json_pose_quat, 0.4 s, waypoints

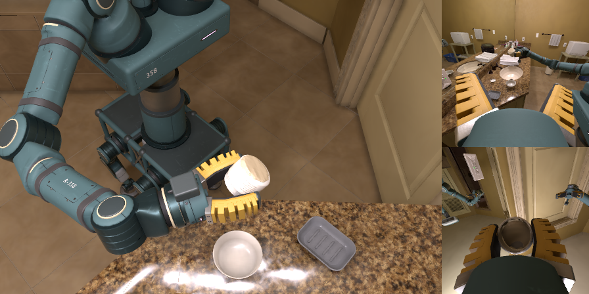R 654 -300 356, 46 88 11, -89 46 -1, 49. L 539 195 471, 18 -98 -7, -98 -18 -11, 87. Camera 834 -550 890, -39 42 -82, 72 70 2
{"right": {"position": [0.654, -0.300, 0.356], "rotation": [0.639, -0.347, 0.569, 0.385], "gripper": 0.049}, "left": {"position": [0.539, 0.195, 0.471], "rotation": [0.406, 0.537, -0.497, 0.548], "gripper": 0.087}}

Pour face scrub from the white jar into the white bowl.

{"right": {"position": [0.655, -0.299, 0.199], "rotation": [0.641, -0.343, 0.567, 0.387], "gripper": 0.040}, "left": {"position": [0.541, 0.195, 0.470], "rotation": [0.407, 0.537, -0.496, 0.548]}}
